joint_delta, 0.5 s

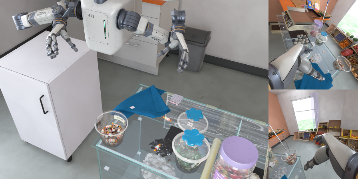R joints 85 36 -66 134 -144 76 -66, 425 54 301, 31 71 -63, 94 -12 32, 96, tips 15 -12 123, 21 106 124, 4 106 125, -13 107 122, -28 104 102. L joints -45 37 105 133 83 -93 79, 227 457 251, 71 -32 -63, -26 -95 20, 96, tips 15 12 123, 21 -106 124, 4 -106 125, -13 -107 122, -28 -104 102. Torso joints 661. Camera 1173 754 910, -69 -34 -64, -45 89 1

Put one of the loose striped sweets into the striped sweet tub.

R505498505497508503498500 L499508507497504494504500 T449
